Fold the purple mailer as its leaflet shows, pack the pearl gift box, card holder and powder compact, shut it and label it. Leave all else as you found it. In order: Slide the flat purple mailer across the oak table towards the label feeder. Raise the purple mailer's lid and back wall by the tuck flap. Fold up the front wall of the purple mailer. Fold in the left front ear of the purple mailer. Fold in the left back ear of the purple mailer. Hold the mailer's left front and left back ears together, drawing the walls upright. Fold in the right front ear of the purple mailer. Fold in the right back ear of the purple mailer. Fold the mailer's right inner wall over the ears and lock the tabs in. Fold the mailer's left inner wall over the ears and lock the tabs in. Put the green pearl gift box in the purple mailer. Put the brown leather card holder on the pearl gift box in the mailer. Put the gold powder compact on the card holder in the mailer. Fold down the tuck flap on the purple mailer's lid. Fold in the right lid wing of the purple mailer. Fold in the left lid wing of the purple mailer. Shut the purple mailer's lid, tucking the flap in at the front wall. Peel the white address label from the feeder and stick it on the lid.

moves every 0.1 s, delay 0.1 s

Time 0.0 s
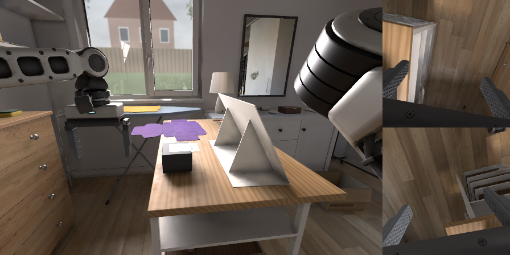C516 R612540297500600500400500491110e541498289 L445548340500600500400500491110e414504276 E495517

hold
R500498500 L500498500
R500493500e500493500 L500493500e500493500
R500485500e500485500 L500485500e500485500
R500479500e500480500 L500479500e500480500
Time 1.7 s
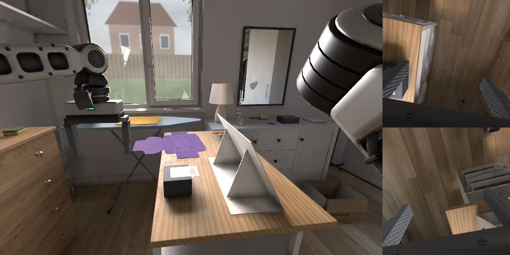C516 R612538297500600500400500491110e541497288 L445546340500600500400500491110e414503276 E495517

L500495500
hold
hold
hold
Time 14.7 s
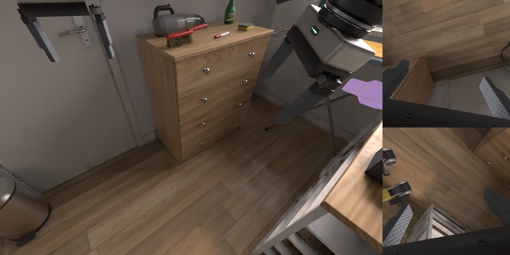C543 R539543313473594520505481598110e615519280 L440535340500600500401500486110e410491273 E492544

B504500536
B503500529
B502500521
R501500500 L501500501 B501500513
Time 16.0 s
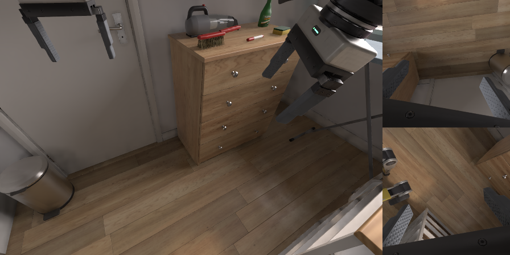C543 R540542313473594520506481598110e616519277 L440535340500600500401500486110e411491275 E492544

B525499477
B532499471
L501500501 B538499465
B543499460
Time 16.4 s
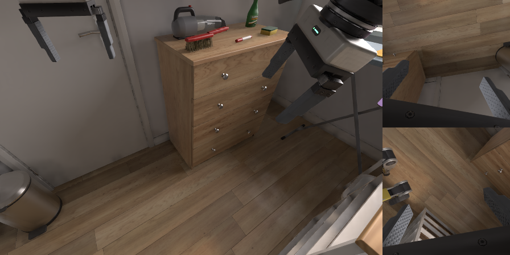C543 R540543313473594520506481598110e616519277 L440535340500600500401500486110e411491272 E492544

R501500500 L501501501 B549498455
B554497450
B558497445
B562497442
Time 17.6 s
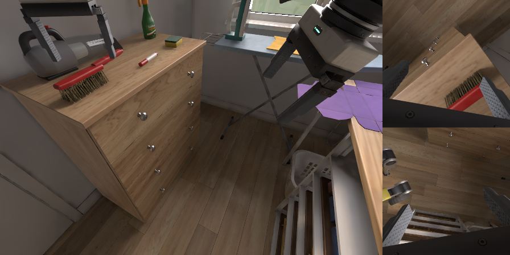C543 R540543313473594520506481598110e617519277 L440535340500600500401500486110e412491275 E492544

B568496437
B565496439
B561497442
B557497447
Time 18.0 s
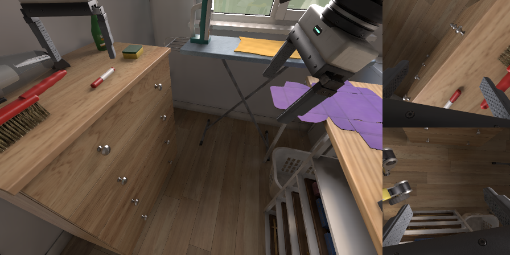C543 R540543313473594520506481598110e616519276 L440535340500600500401500486110e411491270 E492544

B552497451
B547498455
B542499460
B536499466
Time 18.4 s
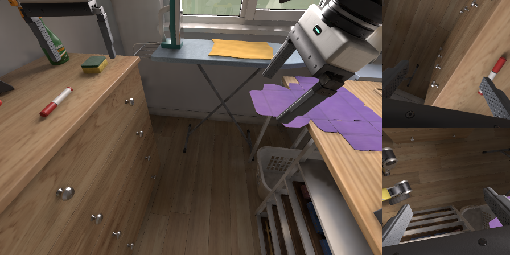C543 R540543313473594520506481598110e616519277 L440535340500600500401500486110e412491275 E492544

L499500499 B530499473
R500500500 B523500479
B516500485
L499499499 B509500491
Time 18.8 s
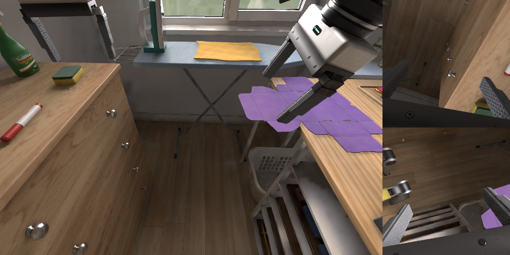C543 R540543313473594520506481598110e616519277 L440535340500600500401500486110e412491275 E492544

hold
hold
hold
hold
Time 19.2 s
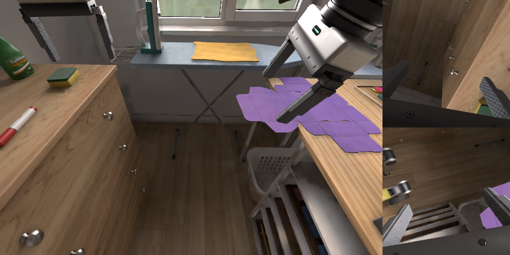C543 R540543313473594520506481598110e616519277 L440535340500600500401500486110e412491275 E492544

hold
B501500500
B506500498
B515500494
B525500491
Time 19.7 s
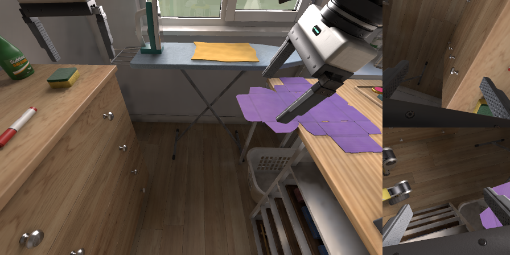C543 R540542313473594520506481598110e616519278 L440535340500600500401500486110e411491277 E492544

B533500488
B540499485
B547499483
B554499481
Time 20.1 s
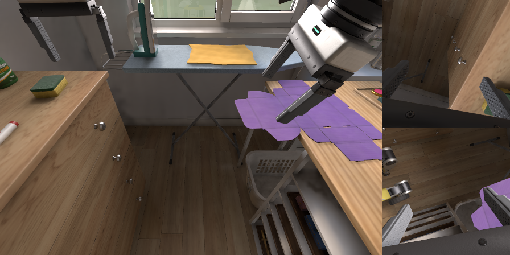C543 R540542313473594520506481598110e616519277 L440535340500600500401500486110e412491275 E492544

B559499478
B563499476
B566499476
B569498475
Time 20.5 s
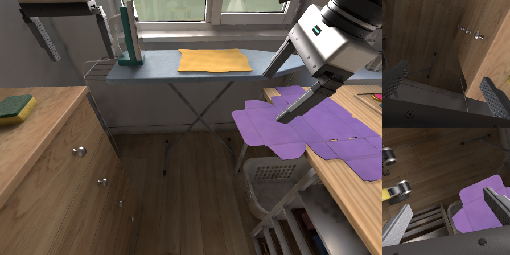C543 R540543313473594520506481598110e616519277 L440535340500600500401500486110e411491275 E492544

B570498475
L501500501 B570498474
B568498475
B566499476
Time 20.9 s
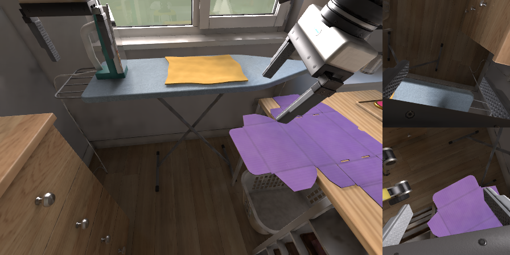C543 R540543313473594520506481598110e616519277 L440535340500600500401500486110e412491275 E492544

B562499477
B558499478
B553499481
B546499483
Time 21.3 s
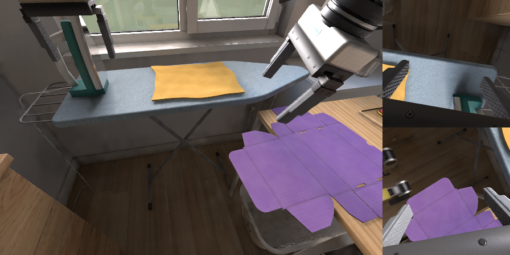C543 R540543313473594520506481598110e616519277 L440535340500600500401500486110e412491275 E492544

L499500499 B539499486
B531500488
B523500491
B514500495
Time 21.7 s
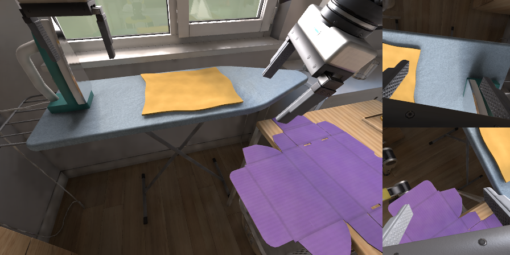C543 R540543313473594520505481598110e616519277 L440535340500600500401500486110e412491276 E492544

hold
B501500500
B501500499
B503500499
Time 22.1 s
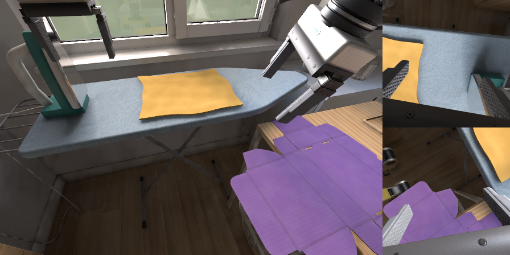C543 R540542313473594520505481598110e616519277 L440535340500600500401500486110e411491275 E492544

B504500499
B505500498
B506500498
B507500498
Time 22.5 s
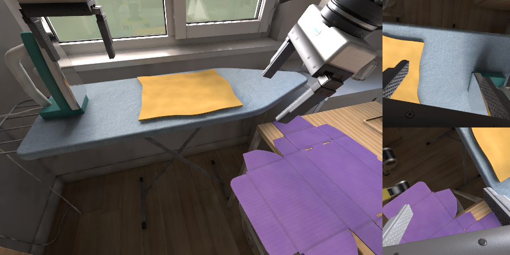C543 R540543313473594520506481598110e616519277 L440535340500600500401500486110e411491275 E492544

L500500500 B507500497
B508500497
B509500497
B509500497
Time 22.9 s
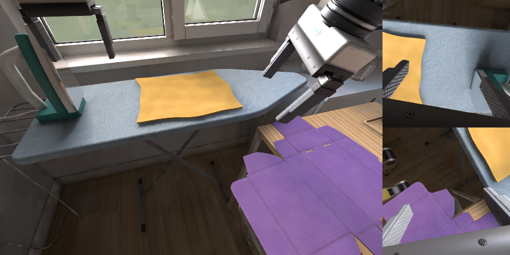C543 R540543313473594520506481598110e616519277 L440535340500600500401500486110e411491275 E492544

B509500496
B510500496
B511500496
B511500496
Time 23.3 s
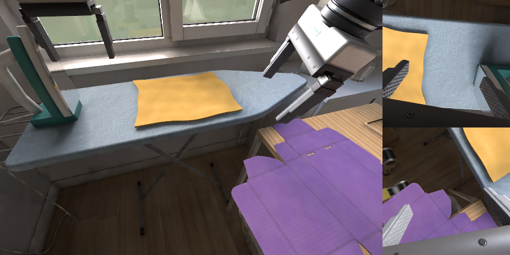C543 R540543313473594520506481598110e616519277 L440535340500600500401500486110e411491275 E492544

B510500496
B510500496
B511500496
B511500496
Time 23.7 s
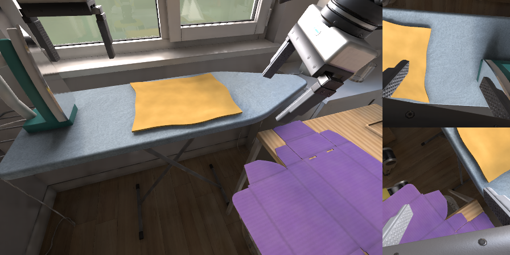C543 R540543313473594520506481598110e616519278 L440535340500600500401500486110e411491276 E492544

B510500497
B509500497
B509500497
B509500497
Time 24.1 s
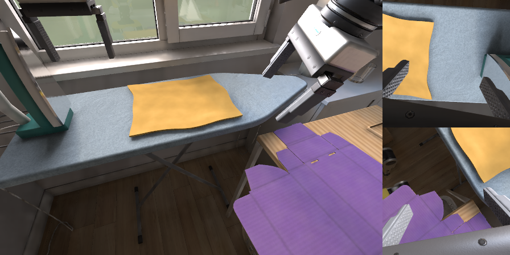C543 R540543313473594520506481598110e616519277 L440535340500600500401500486110e411491276 E492544

B508500497
B507500497
B506500497
B505500498
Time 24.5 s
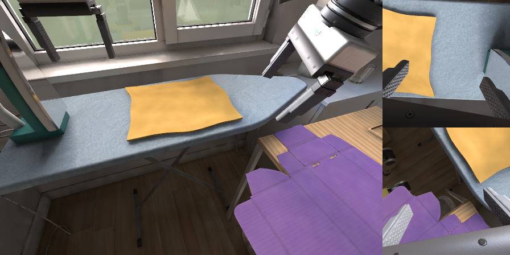C543 R540543313473594520506481598110e616519277 L440535340500600500401500486110e411491275 E492544

B504500499
B504500499
hold
B502500499
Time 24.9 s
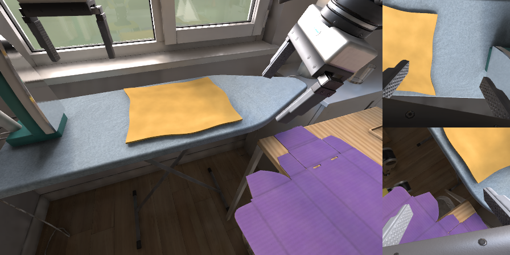C543 R540543313473594520506481598110e616519277 L440535340500600500401500486110e411491275 E492544

hold
hold
hold
B501500500
